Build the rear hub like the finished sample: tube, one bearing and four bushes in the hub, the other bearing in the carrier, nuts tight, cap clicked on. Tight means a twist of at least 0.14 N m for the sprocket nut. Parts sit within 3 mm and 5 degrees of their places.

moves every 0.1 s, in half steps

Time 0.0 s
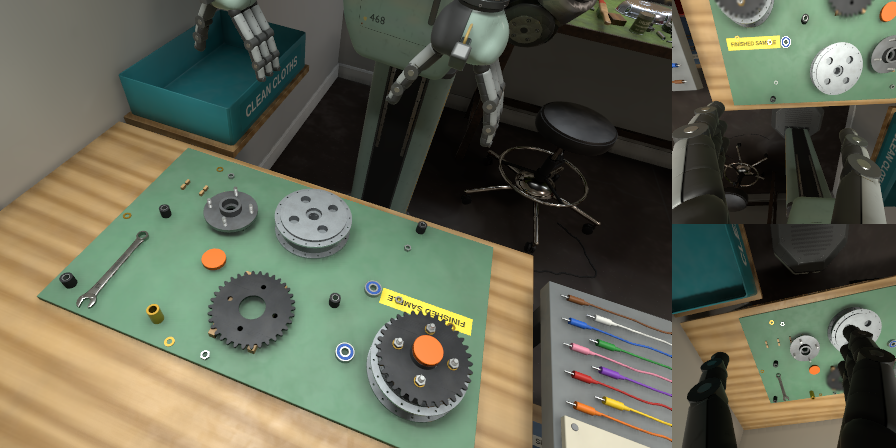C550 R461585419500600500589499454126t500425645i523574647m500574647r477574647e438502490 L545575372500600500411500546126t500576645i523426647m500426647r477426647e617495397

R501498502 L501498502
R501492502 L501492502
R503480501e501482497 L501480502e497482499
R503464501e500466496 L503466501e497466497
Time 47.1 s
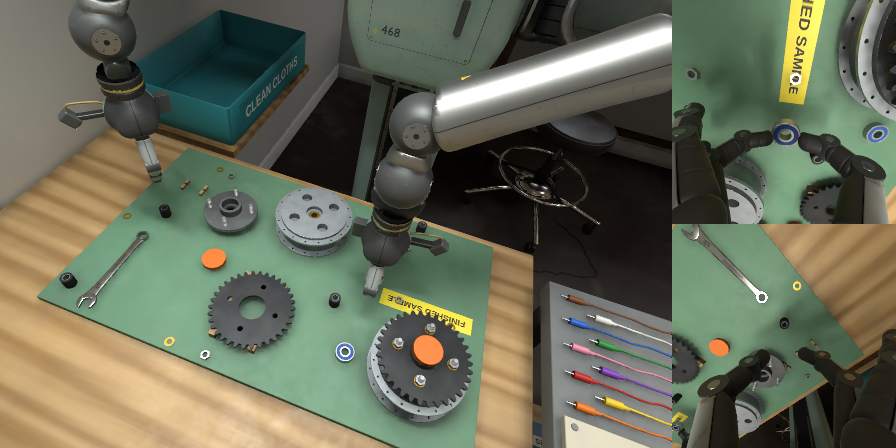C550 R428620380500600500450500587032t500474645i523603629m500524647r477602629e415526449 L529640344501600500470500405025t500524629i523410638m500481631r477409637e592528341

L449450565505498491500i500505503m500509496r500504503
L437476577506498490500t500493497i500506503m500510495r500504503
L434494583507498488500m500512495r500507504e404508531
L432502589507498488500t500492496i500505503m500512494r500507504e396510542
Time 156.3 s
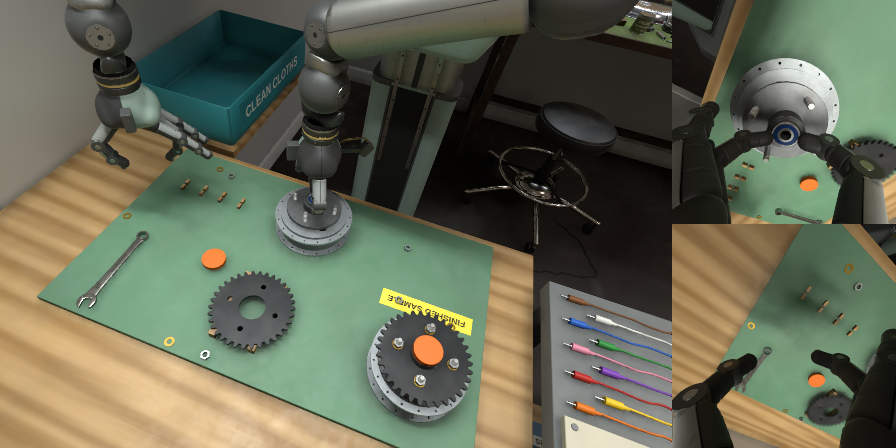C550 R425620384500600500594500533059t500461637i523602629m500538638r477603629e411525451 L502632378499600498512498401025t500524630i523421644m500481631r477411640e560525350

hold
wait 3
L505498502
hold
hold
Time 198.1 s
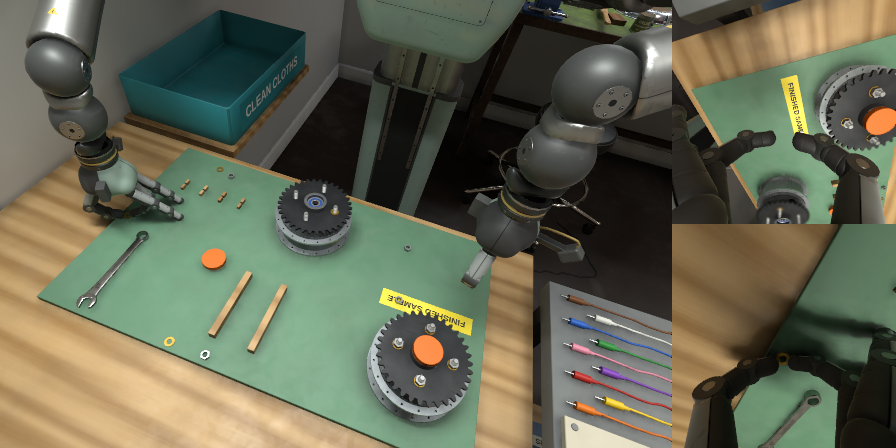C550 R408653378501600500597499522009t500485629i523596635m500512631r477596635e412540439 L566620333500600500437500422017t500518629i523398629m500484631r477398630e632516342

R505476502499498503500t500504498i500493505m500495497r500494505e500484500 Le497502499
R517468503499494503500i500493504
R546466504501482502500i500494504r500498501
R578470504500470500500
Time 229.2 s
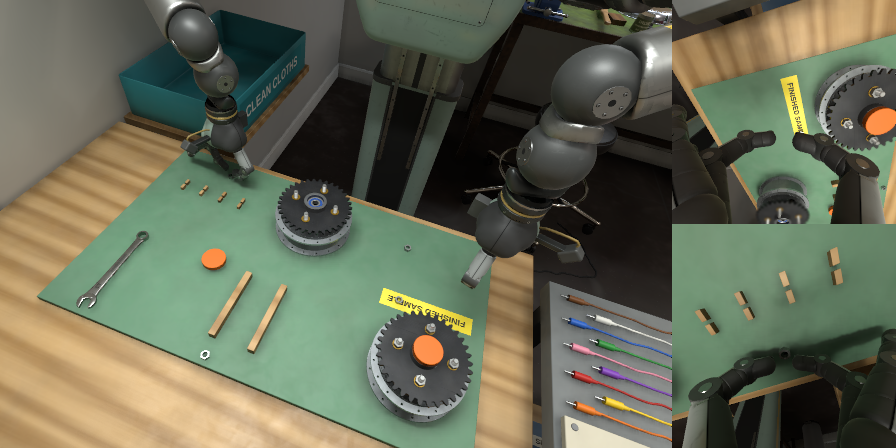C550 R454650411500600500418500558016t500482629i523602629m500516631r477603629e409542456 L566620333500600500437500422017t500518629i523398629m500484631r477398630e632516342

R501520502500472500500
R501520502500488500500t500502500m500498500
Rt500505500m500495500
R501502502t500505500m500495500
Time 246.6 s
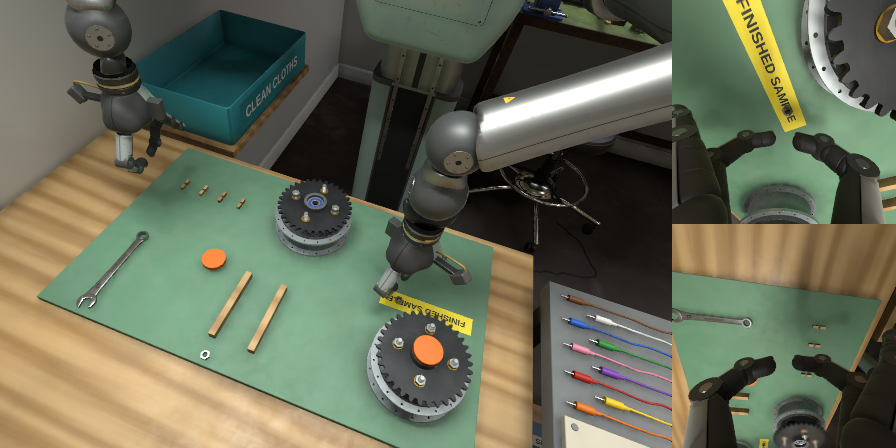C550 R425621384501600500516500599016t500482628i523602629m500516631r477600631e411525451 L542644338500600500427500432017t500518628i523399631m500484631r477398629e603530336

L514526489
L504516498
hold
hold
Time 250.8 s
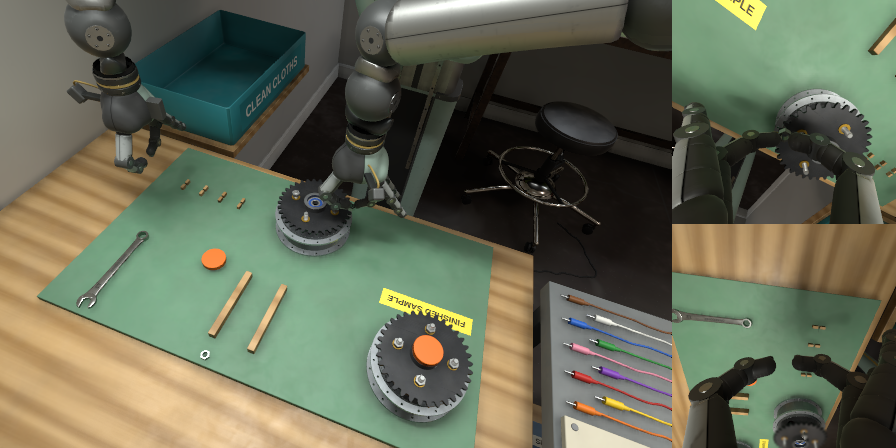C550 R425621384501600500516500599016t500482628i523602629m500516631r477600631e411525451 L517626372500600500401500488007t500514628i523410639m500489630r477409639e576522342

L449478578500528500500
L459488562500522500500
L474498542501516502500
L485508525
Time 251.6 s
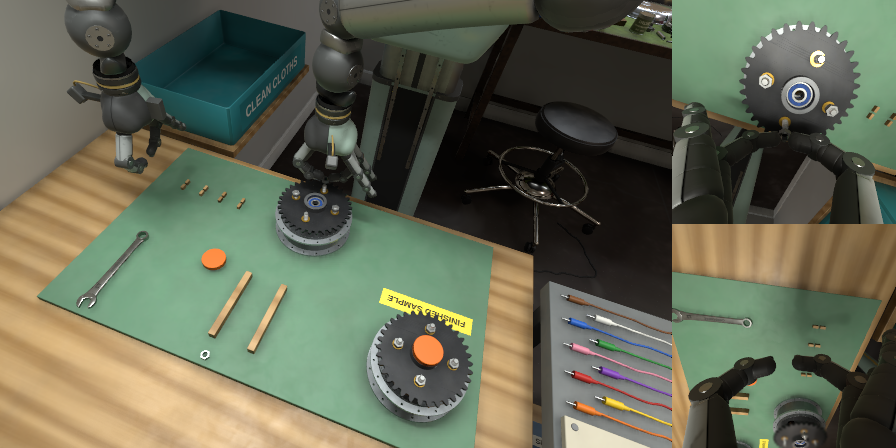C550 R425621384501600500516500599016t500482628i523602629m500516631r477600631e411525451 L507628387500600500400500507007t500514628i523410639m500489630r477409639e561523350

L503502501
hold
hold
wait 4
L504504503e494494505
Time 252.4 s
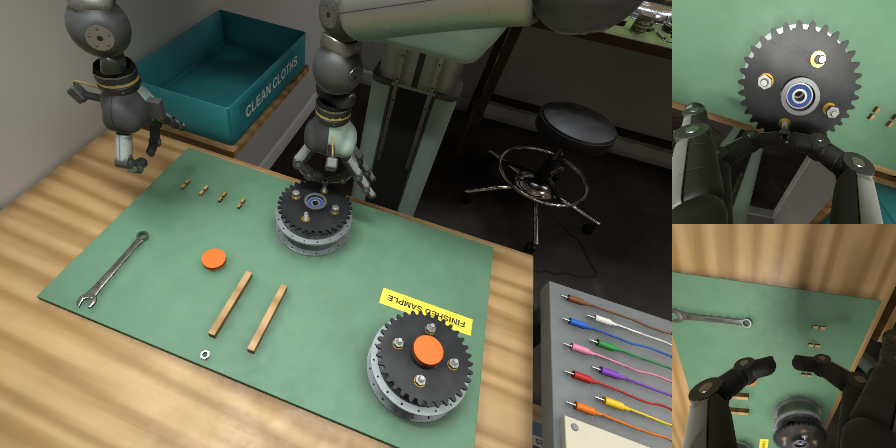C550 R425621384501600500516500599016t500482628i523602629m500516631r477600631e411525451 L507628387500600500400500507007t500514628i523410639m500489630r477409639e561523350

L502508504e495500503
L501508502
L503506501
L503506501
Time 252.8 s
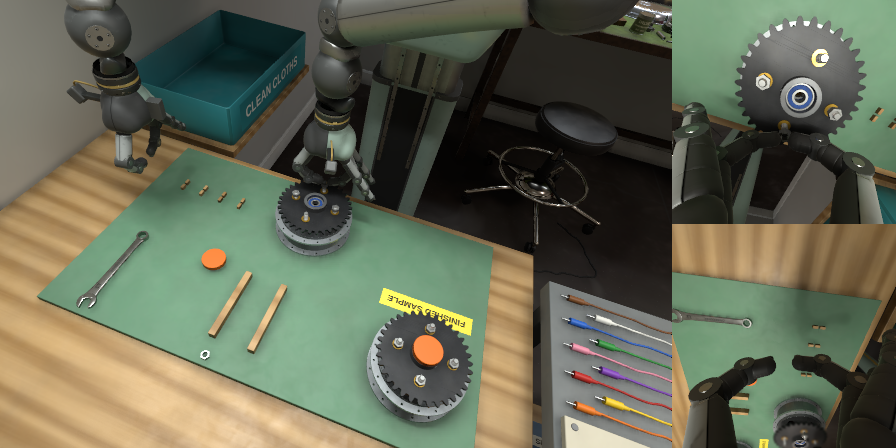C550 R425621384501600500516500599016t500482628i523602629m500516631r477600631e411525451 L507630387500600500400500507007t500514628i523410639m500489630r477409639e560524350

L503508501
L503510501
L503510501
L503506501
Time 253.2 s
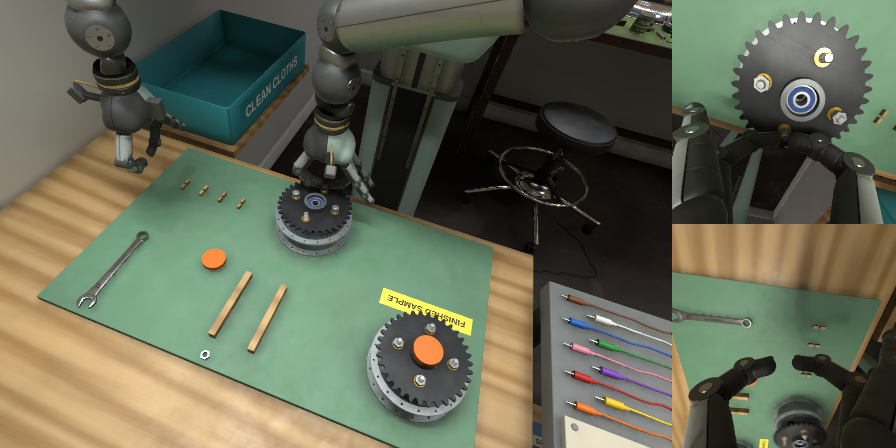C550 R425621384501600500516500599016t500482628i523602629m500516631r477600631e411525451 L507632387500600500400500507007t500514629i523410639m500489630r477409639e560525350

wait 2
L503498501t500498499m500502499
Lt500499500i500499500m500501500
Lt500501500m500499500
hold
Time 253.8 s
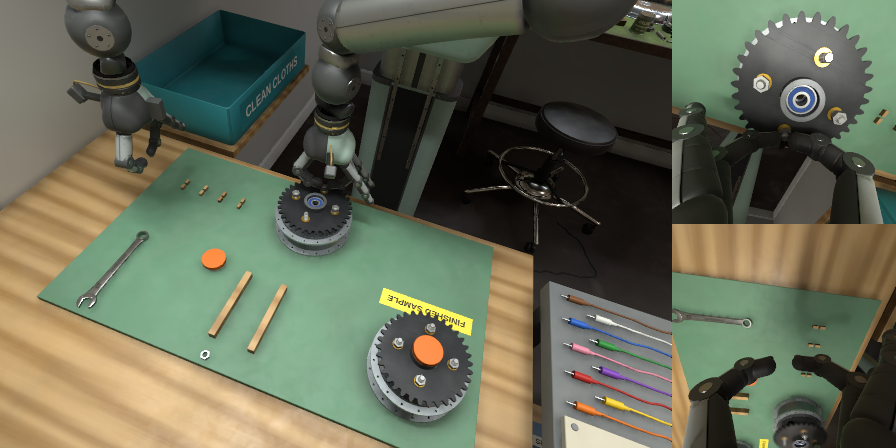C550 R425621384501600500516500599016t500482628i523602629m500516631r477600631e411525451 L507632387500600500400500507008t500514629i523410639m500489630r477409639e560525350

L503498501t500502500i500500501m500498500
Lt500503500i500495497m500496500r500495496
Li500492494r500494495
Li500492493r500492494
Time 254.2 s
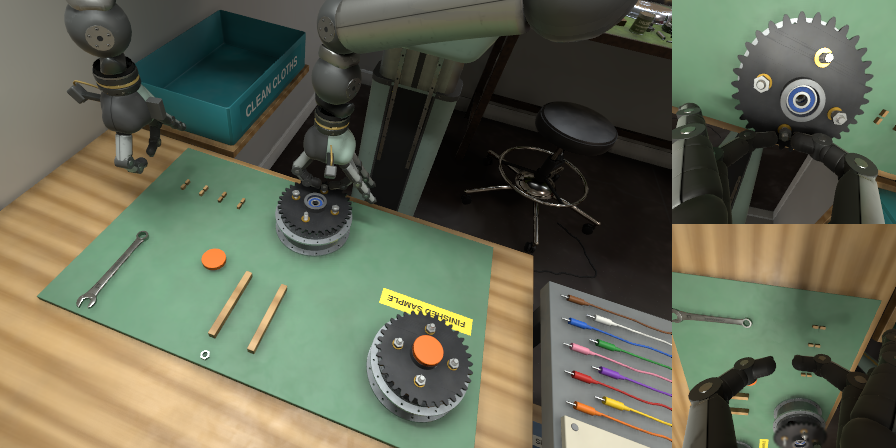C550 R425621384501600500516500599016t500482628i523602629m500516631r477600631e411525451 L507632387500600500400500507014t500517629i523405635m500485630r477407637e560525350

R504498500 L503496501i500493494r500492494
R509500491500508500500 L503482501r500494495
R514506478500518500500 L507470497i500493494r500496496
R526512456501534502500 L531470476500492500500r500496496
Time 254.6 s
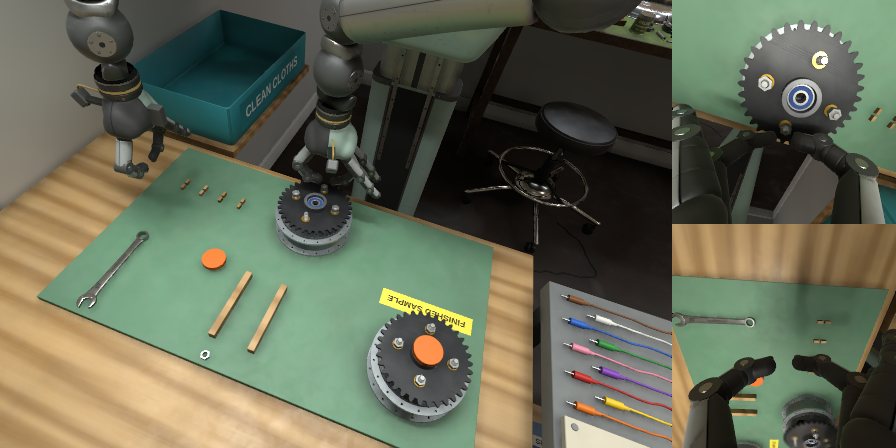C550 R426622380501600500525500597016t500482628i523602629m500516631r477600631e411525448 L508628386500600500400500506015t500517629i523400632m500485630r477401632e561523350

R536518436501550502500 L555476453500484500500i500496496
R544524421500560500500 L573482436500480500500
R547526415500566500500 L580486432502480499500
R547526413498570501500 L580490432502478499500
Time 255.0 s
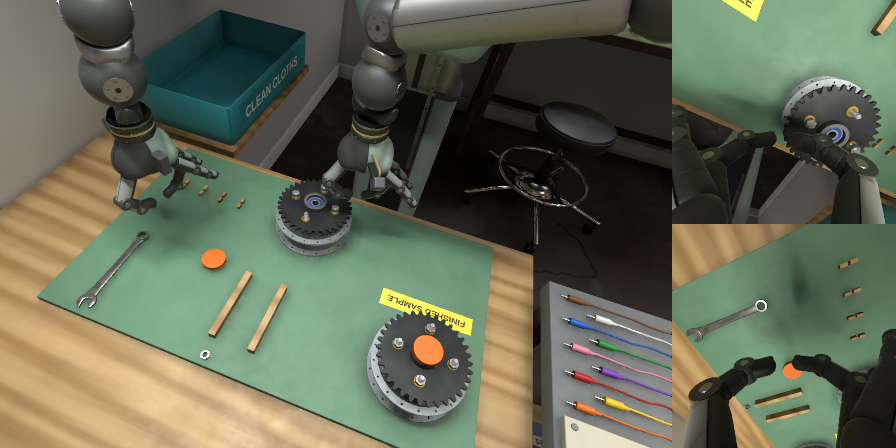C550 R435627363500600501566499575016t500482628i523602629m500516631r477600631e416527430 L523625372500600500400500491015t500517629i523398629m500485630r477398629e578520342

R546526416498570501500e543520410 L577490434500478500500
R544526416498568501500e550522411 L579490433499478498500
R545526414498568501500e557528412 L579488433499480498500
R547526415500570500500 L580490432500478500500
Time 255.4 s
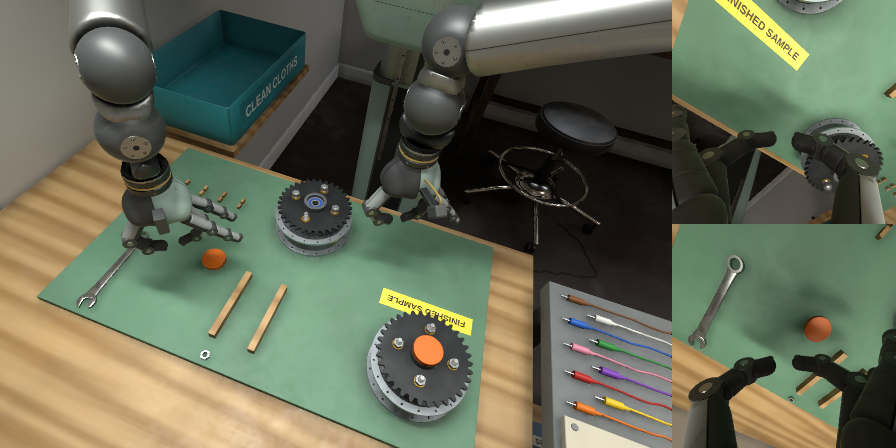C550 R444634343500600500595500532016t500482628i523602629m500516631r477600631e426532411 L539623357500600500403500475015t500517629i523398629m500485630r477398629e599518338

R547526415499570498500 L579490430500478500500
R546526416498568501500 L579492433500478500500
R543524415498568501500 L577488434500480500500e584492513
R545526414498568501500 L575488435500480500500
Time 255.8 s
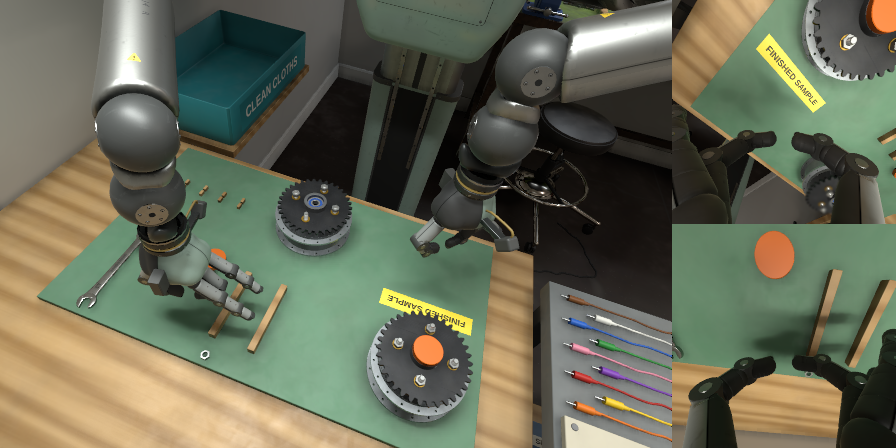C550 R454640324500600500598500481016t500482628i523602629m500516631r477600631e443541394 L556621342500600500408500460015t500517629i523398629m500485630r477398629e620517339

R543528419500566500500e628540425 L569490440499480498500
R535522434500554500500e628528438 L549494459499486498500
R523514451499540503500e622530454 L529496477497492499500
R516514463499534503500e627546465 L516496488
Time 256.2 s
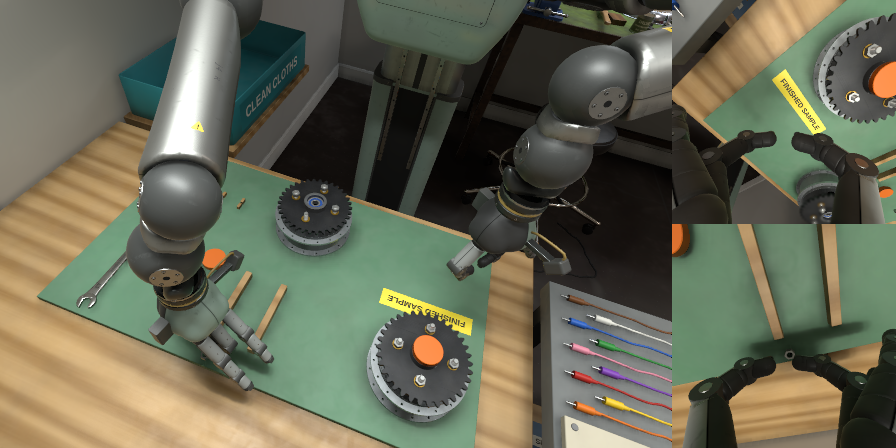C550 R461645311500600501584500446016t500482628i523602629m500516631r477600631e468548381 L566620333500600500413500452015t500517629i523398629m500485630r477398629e631517341

R514514473496522502500e601550484 L506496495500498500500
R508516485496512500500
R500512500 L499498503
R498506505
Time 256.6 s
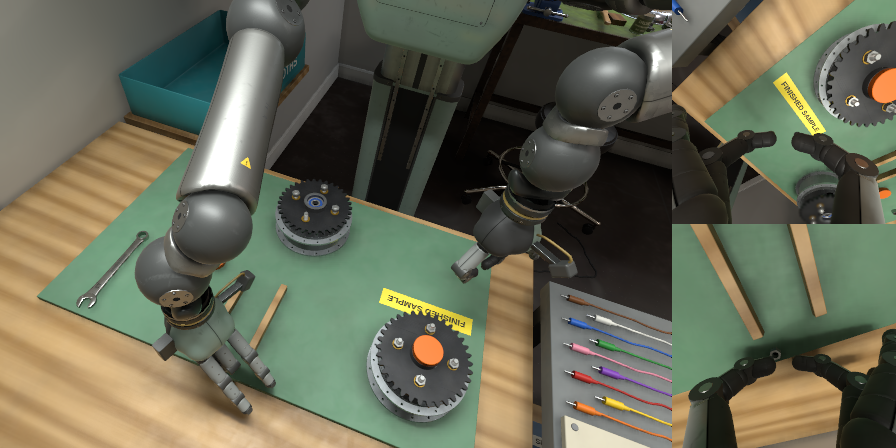C550 R462648307500600500580500439016t500482628i523602629m500516631r477600631e482555379 L567620332500600500413500451015t500517629i523398629m500485630r477398629e632517342

R496498506
hold
hold
hold
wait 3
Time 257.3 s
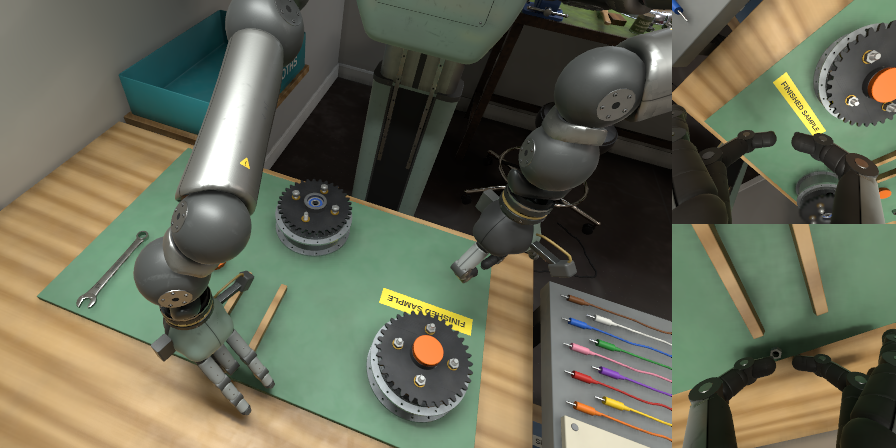C550 R462648307500600500580500439016t500482628i523602629m500516631r477600631e482555379 L566620332500600500413500451015t500517629i523398629m500485630r477398629e632517342

L497498504
L495498504
hold
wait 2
Lt500502503m500498503
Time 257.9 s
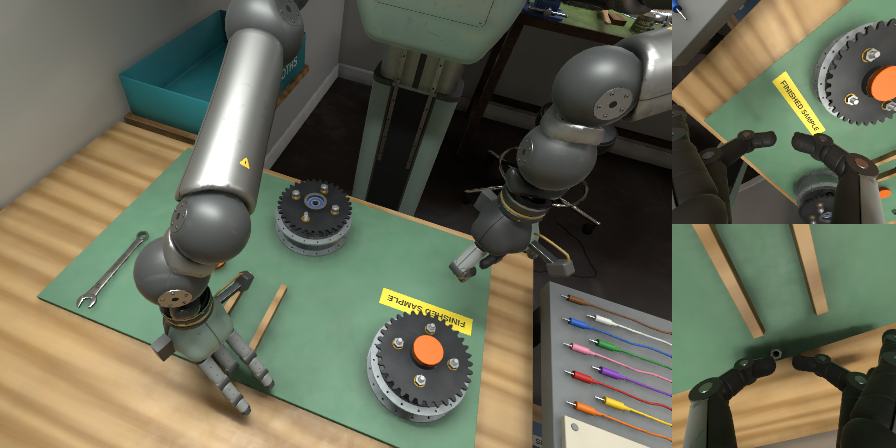C550 R462648307500600500580500439016t500482628i523602629m500516631r477600631e482555379 L566620333500600500413500451015t500517629i523398629m500485630r477398629e632517342

Lt500514513m500486512
Lt500532518m500465518
Lt500547514m500453513
Lt500543506m500458504
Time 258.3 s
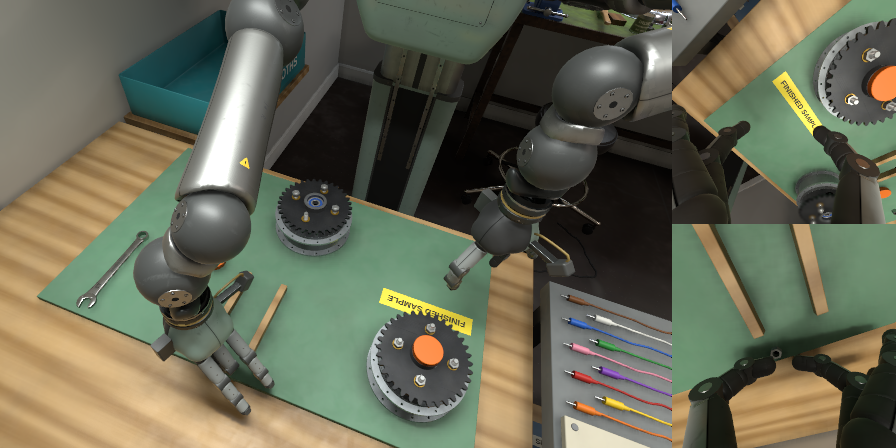C550 R462648307500600500580500439016t500482628i523602629m500516631r477600631e482555379 L566620333500600500413500451090t500552648i523398629m500444649r477398629e632517342

Lm500474498
Lt500517497
hold
hold
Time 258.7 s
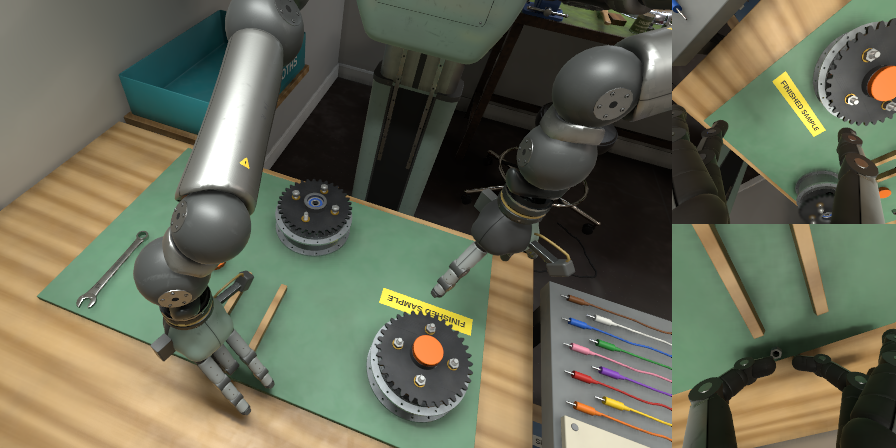C550 R462648307500600500580500439016t500482628i523602629m500516631r477600631e482555379 L566620333500600500413500451126t500575646i523398629m500427647r477398629e632517342

R497500508500510500500e498502501 Lt500498499m500503500
R494504510500522500500e494502501 Lt500493500m500507500
R492510511500534500500e497510504 Lt500491499m500509500
R490516512500538500500e500516504 Lt500490499m500510499
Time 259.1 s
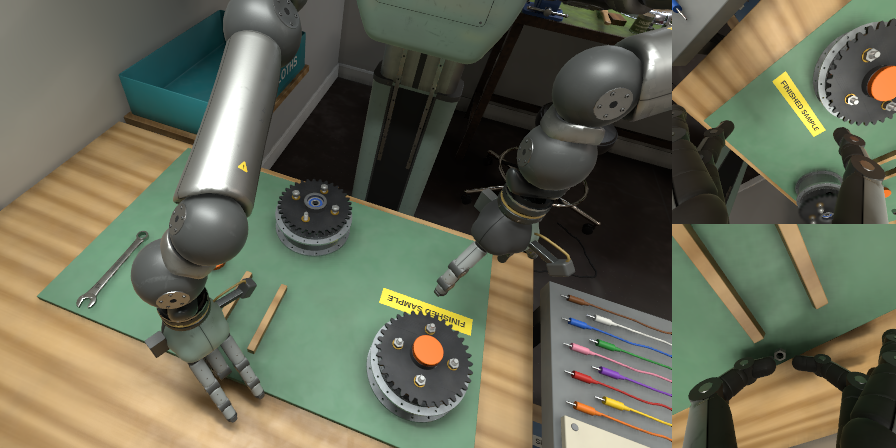C550 R460650307500600500567500425016t500482628i523602629m500516631r477600631e481556379 L566620333500600500413500451114t500567646i523398629m500435647r477398629e632517342

R494520510500524500500e499514503 Lt500491499m500510499
R497518508t500502500m500498500r500502498e495510504 Lt500492500m500510500
Rt500505500m500495500 Lt500493500m500510500
R501500506 Lt500494500m500511500
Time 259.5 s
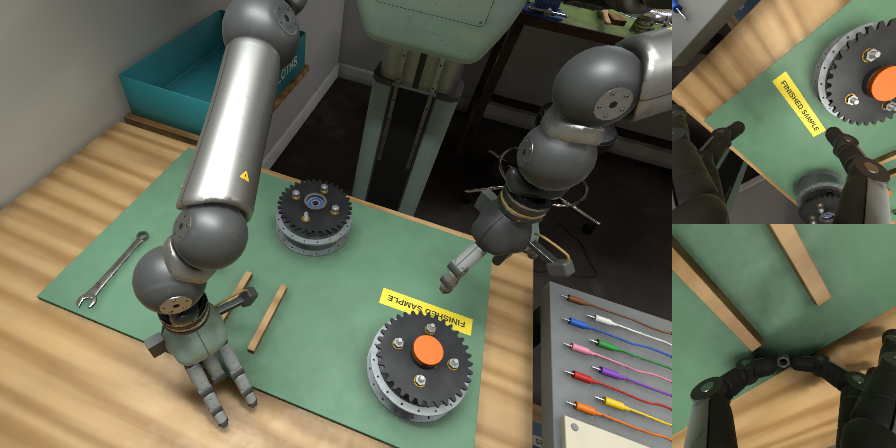C550 R460653307500600500561500421011t500485628i523602629m500514630r477600632e480557380 L566620333500600500413500451092t500558646i523398629m500448647r477398629e632517342

Rm500495500 Lt500493499m500512500
Rt500499500m500499500 Lt500493499m500512500
Rt500501499i500497503m500496498r500501499 Lt500492499m500512500
Ri500494505m500495497r500497502 Lt500492500m500511500
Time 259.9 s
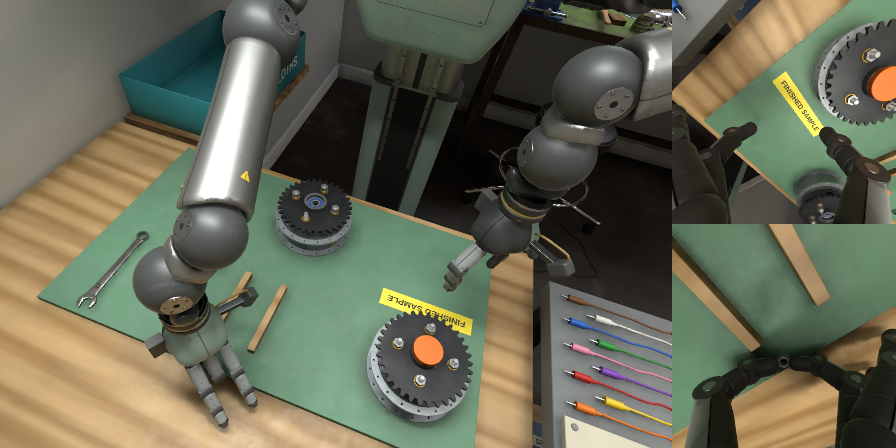C550 R460653307500600500561500421009t500485628i523601630m500512630r477599633e480557380 L566620333500600500413500451070t500550645i523398629m500462647r477398629e632517342

Rt500502499i500494505m500495498r500495504 Lt500491500m500511500
Rt500502499i500494505r500496503 Lt500491500m500512500
Ri500494505r500498501 Lt500491500m500512500
Ri500493505r500499500 Lt500490500m500511500
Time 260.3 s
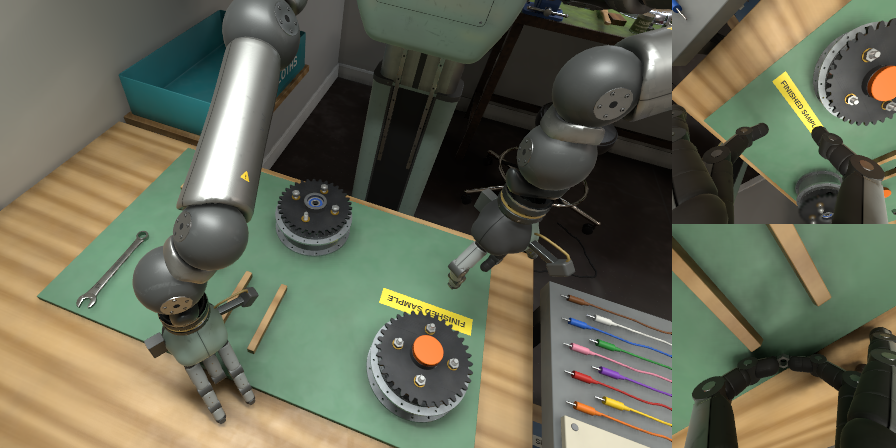C550 R460653307500600500561500421008t500486628i523594636m500512630r477590639e480557380 L566620333500600500413500451047t500541645i523398629m500476647r477397629e632517342

Ri500493504 Lt500489500m500505500
R499496507 Lt500488500m500504500
R499490507i500494503 Lt500488500
R499480507i500494503r500504497 Lt500488500
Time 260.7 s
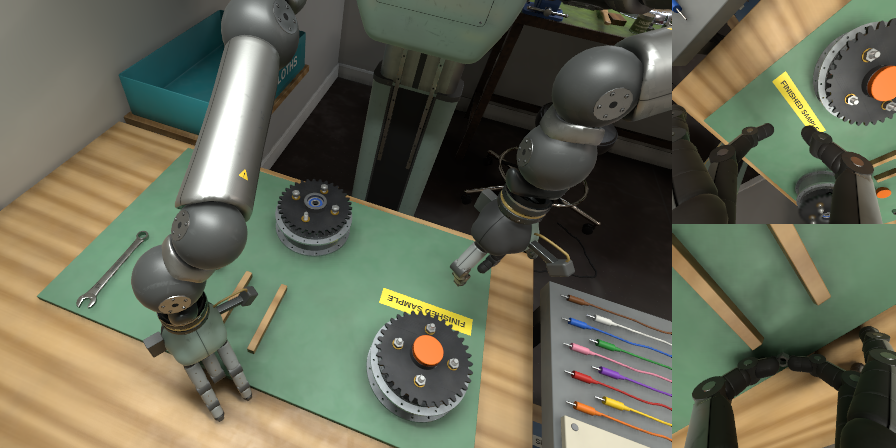C550 R460652307500600500561500421008t500486628i523586641m500511630r477587641e480557380 L566620333500600500413500451029t500528645i523398629m500481647r477398629e632517342

R501468506 Lt500498500m500504499r500501501
R503464514 Lt500499500m500501500r500500501
R512466530t500503499i500499501e435452507 Lt500498500
R520468541500498500500e411444519 Lt500498500m500501500
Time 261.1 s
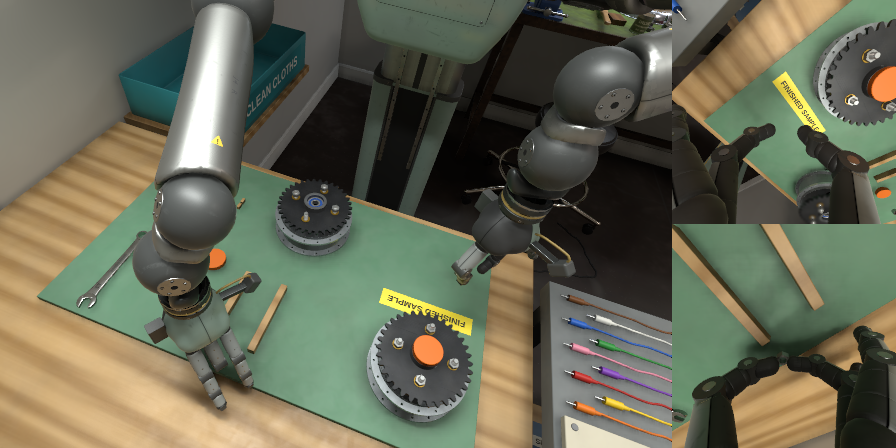C550 R462646310500600500562500421007t500486628i523583643m500511630r477586642e472549380 L566620332500600500413500451024t500524645i523398629m500483647r477398630e632517342

R524466544500496500500e424452522 Lt500495499i500503502m500506498r500502502
R533472559502492499500e432462529 Lt500498500i500499500m500499500r500499499
R545474574502490499500e432468533 Lt500497500r500498498
R551474582500490500500e437470535
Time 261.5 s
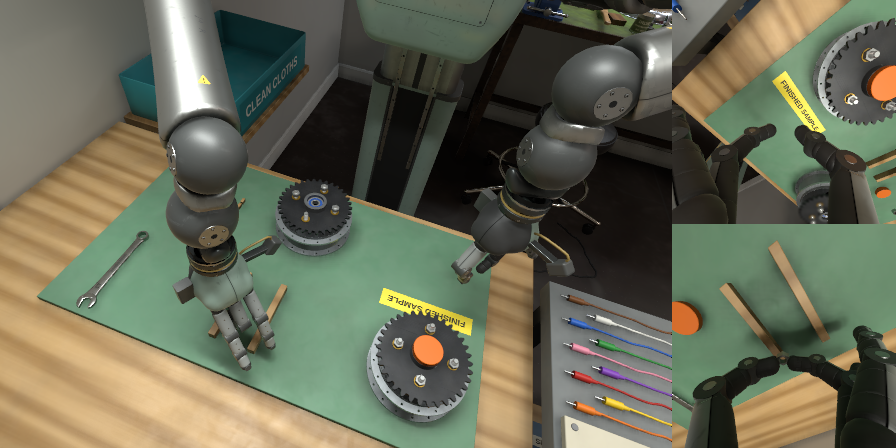C550 R469640323499600500566500425007t500486628i523582643m500511630r477586642e453539387 L566620333500600500413500451021t500521645i523397629m500483646r477399631e632517342

R554474587500490500500
R555474591502490499500 Lr500497497
R554472589501490497500
R554474587502490499500
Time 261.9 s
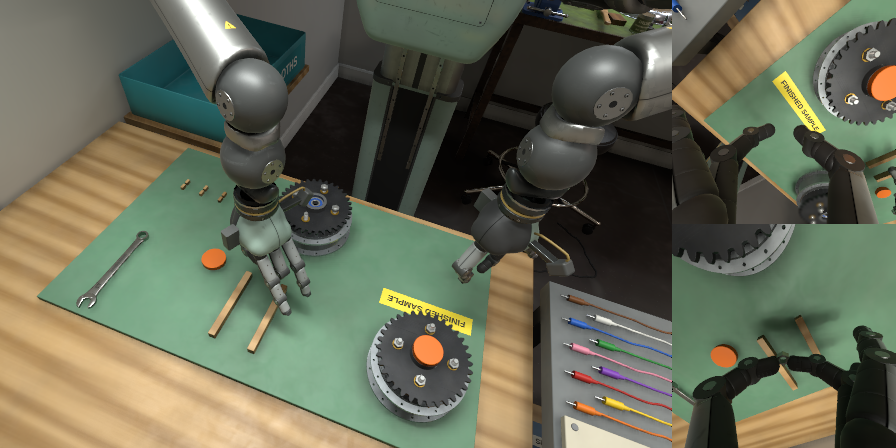C550 R481634341500600499571500430007t500486628i523582643m500511630r477586642e442534395 L566620333500600500413500451021t500520645i523397629m500482646r477399631e632517342

R554474587502490499500e485478514
R554474587502490499500e494460510
R554474589502490499500e497466508
R547478579502492499500e500482504
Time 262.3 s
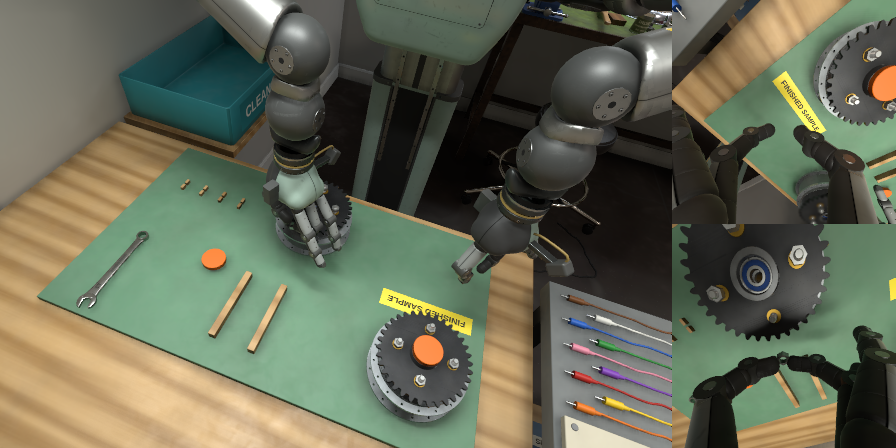C550 R493629360500600499576500435007t500486628i523582643m500511630r477586642e439528398 L566620333500600500413500451021t500520645i523397629m500482646r477399631e632517342

R539480566502492499500
R525492541
R512506521
R504510509
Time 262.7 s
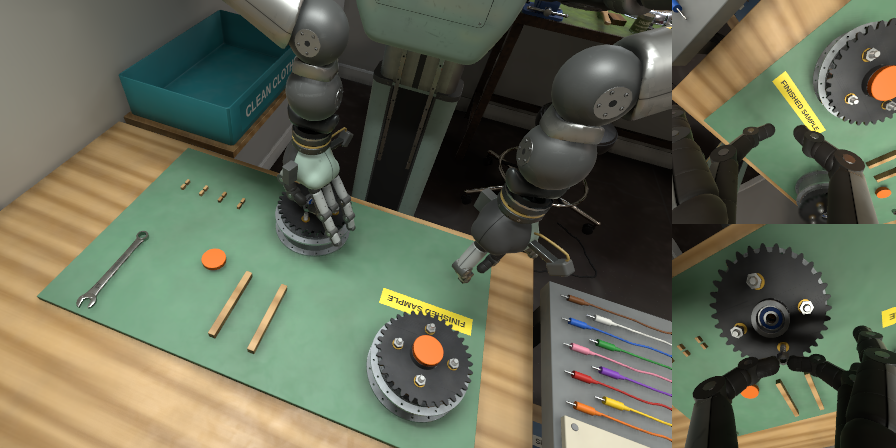C550 R497628367500600500578500437007t500486628i523582643m500511630r477586642e439527398 L566620333500600500413500451021t500520645i523397629m500482646r477399631e632517342

hold
hold
hold
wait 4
R496498502
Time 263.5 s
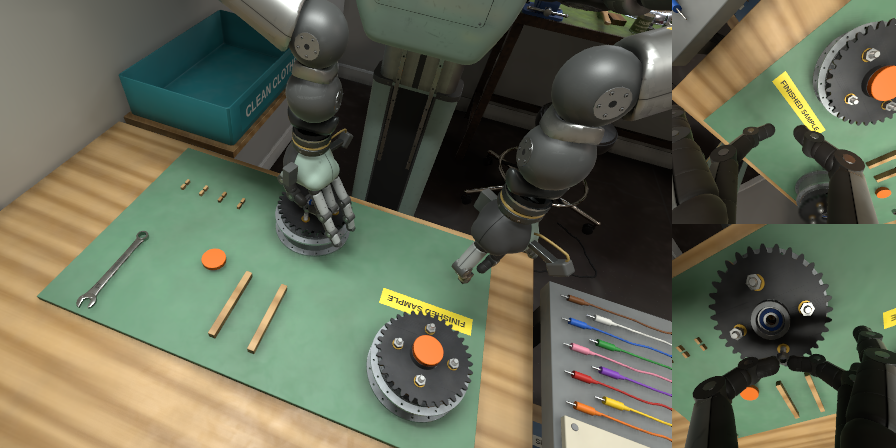C550 R498629367500600500578500437007t500486628i523582643m500511630r477586642e439527398 L566620333500600500413500451021t500520645i523397629m500482646r477399631e632517342

hold
hold
hold
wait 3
R500504500
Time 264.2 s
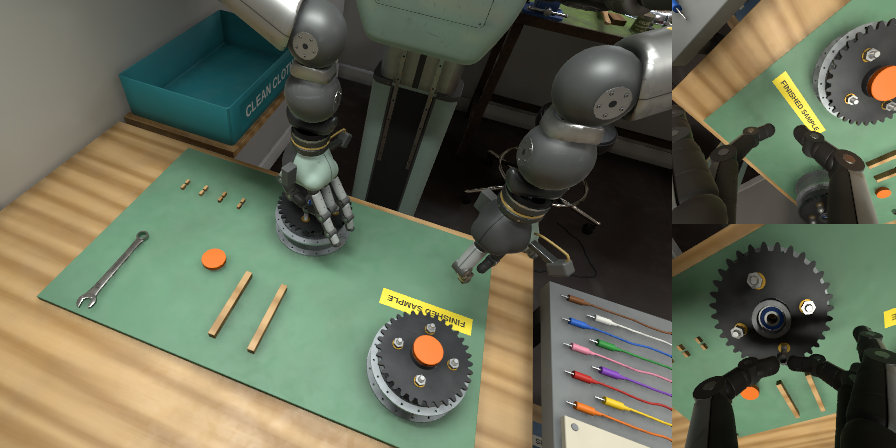C550 R497629367500600500578500437007t500486628i523582643m500511630r477586642e439527398 L566620333500600500413500451021t500520645i523397629m500482646r477399631e632517342

R500508500
R500510500
R499508503
R499508503
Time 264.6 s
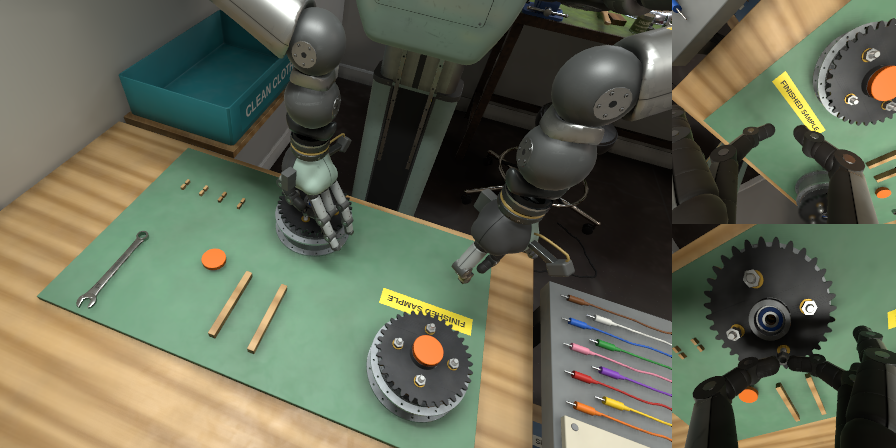C550 R497631367500600500578500437007t500486628i523582643m500511630r477586642e439528398 L566620333500600500413500451021t500520645i523397629m500482646r477399631e632517342

R501508502
R501510502
R499510503
R499506503
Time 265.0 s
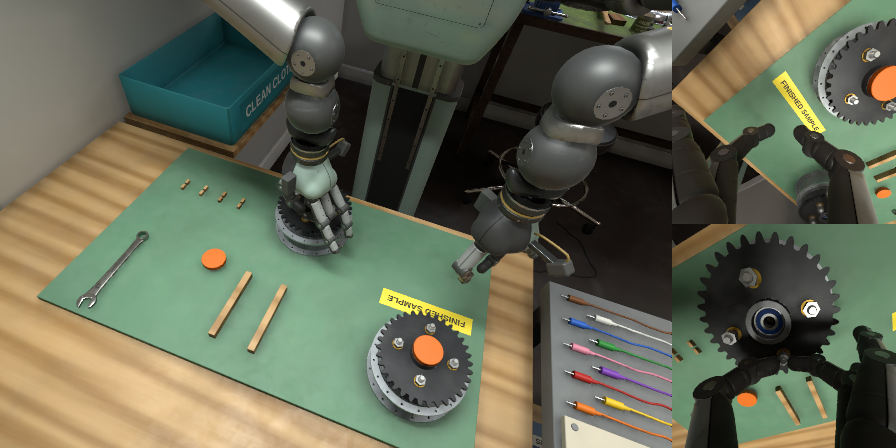C550 R497633367500600500578500437007t500486628i523582643m500511630r477586642e439530397 L566620333500600500413500451021t500520645i523397629m500482646r477399631e632517342

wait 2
Rt500502499m500498499r500503498
R501498502t500499500m500499500r500501500
Rm500501500
hold
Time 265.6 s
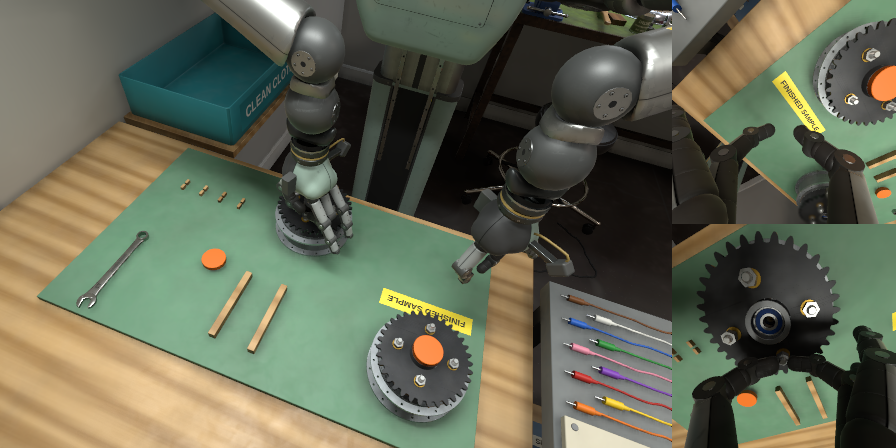C550 R497633366500600500578500437008t500486628i523582643m500512630r477587641e439530397 L566620333500600500413500451021t500520645i523397629m500482646r477399631e632517342

Rt500498500m500502500
R499498503t500497500i500510494m500503500r500508495
Ri500513492m500503500r500510493
Ri500515490r500512491
R499496503i500511492m500502501 L497500504
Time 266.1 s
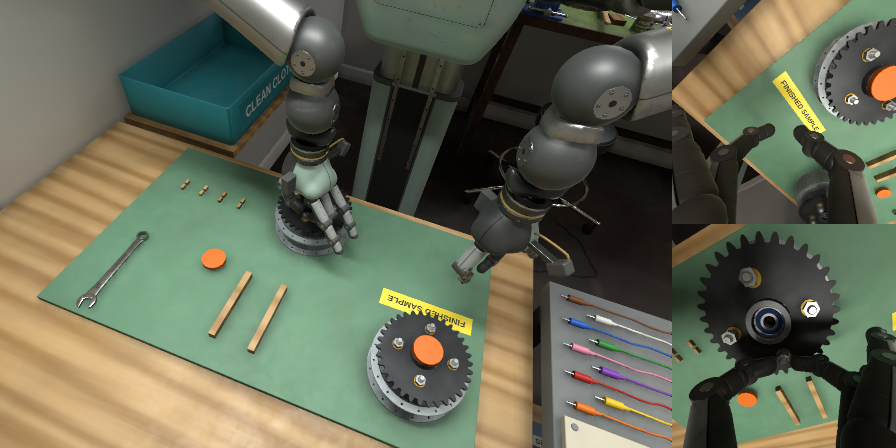C550 R497633367500600500578500437014t500483628i523594636m500515630r477596635e439530397 L566620333500600500413500451021t500520645i523397629m500482646r477399631e632517342

R499482503500498500500i500507494r500505495 L489500510500496500500
R491468504500496500500i500504496r500504497 L477502520500492500500
R459468511500484500500t500500501r500503497 L455504535499486498500
R421476521500470500500 L437506548499480498500
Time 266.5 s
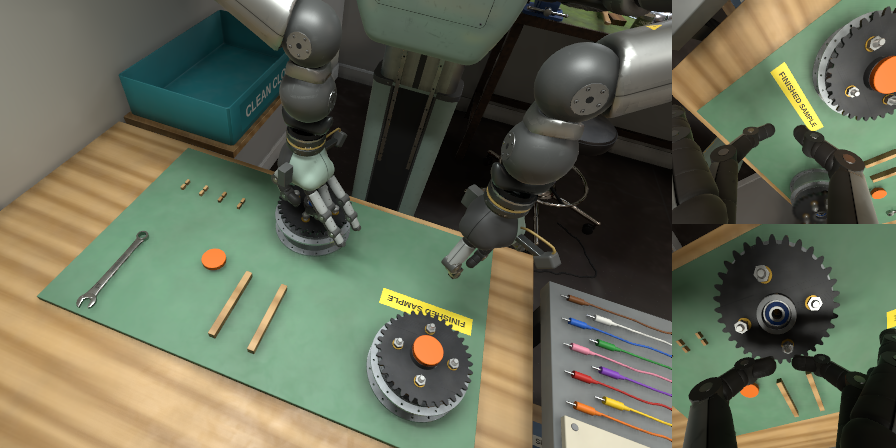C550 R494628367500600500581500442015t500483628i523601630m500516631r477601631e436527401 L561621336500600500416500446021t500520645i523397629m500482646r477399631e627518340

R397484526500460500500i500501499e437478573 L424506559500474500500e423502484
R391488528500456500500e440480578 L420506564500472500500
R392488526500456500500e443486583 L419508562500472500500
R391488527500456500500e449492587 L421510561500472500500
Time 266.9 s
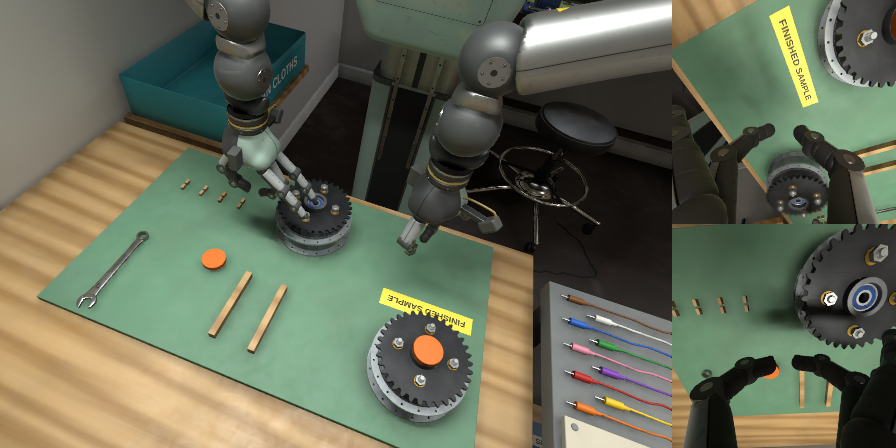C550 R471625373500600500595500470015t500483629i523602629m500516631r477602629e423523418 L543622349500600500429500430021t500520645i523397629m500482646r477399631e608519337

R393486527500456500500 L422508560498474501500
R395486527501456502500 L423508562498474501500
R394488525499456503500 L423508562500472500500
R394488525499456503500 L423510562501472502500
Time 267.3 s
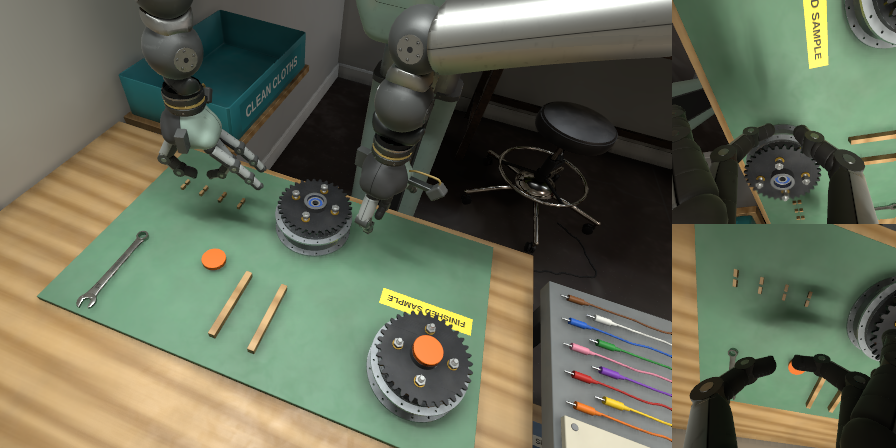C550 R447623379500600500600500502015t500483629i523602629m500516631r477602629e414523437 L526625362501600500444500417021t500520645i523397629m500482646r477399631e588523339

R399488525501458502500e483498562 L428508557501476502500
R407488523501460502500e489498550 L436508551500478500500e420502528
R433490517501470502500e494500534 L458512534498484501500e443492521
R461492510501482502500 L481514516499492503500e469494515
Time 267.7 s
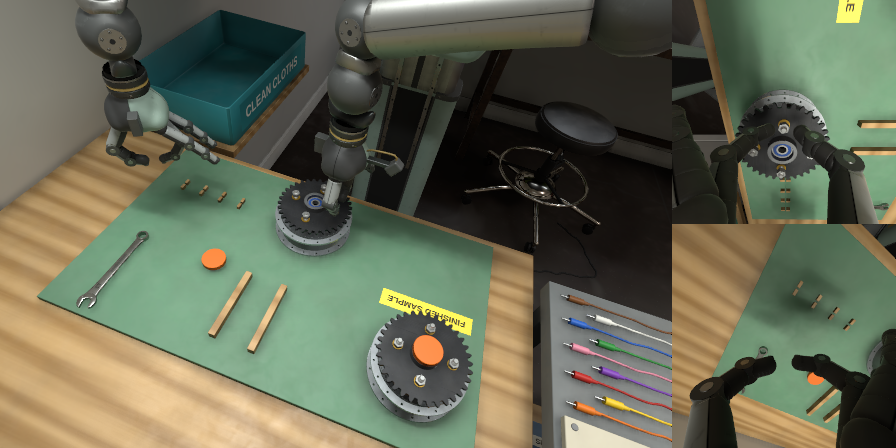C550 R427621384501600500595499530015t500483629i523602629m500516631r477602629e411523449 L512627373501600500459500409021t500520645i523397629m500482646r477399631e572524344

R484494503 L497510504
hold
R503498501500500500500 L503498501500500500500
hold
